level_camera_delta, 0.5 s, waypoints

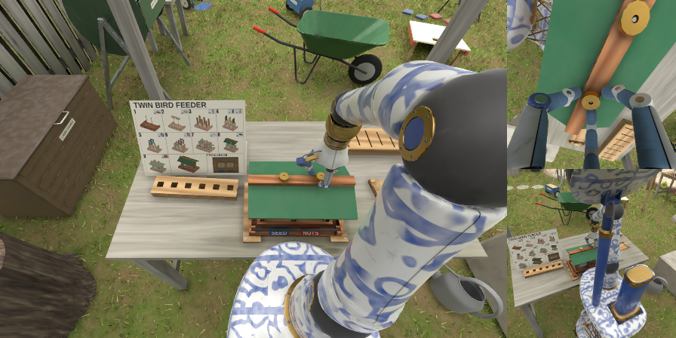R 199 561 382, 0 100 1, 12 -1 99, 37, tips 0 -26 147, 23 13 147, -23 13 146. Base. Head 0 54. Camera 1594, 0 81 59, 100 0 0

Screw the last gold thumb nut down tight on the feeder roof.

R500500500500375499501i500500500m500500500 B500500500 E500500
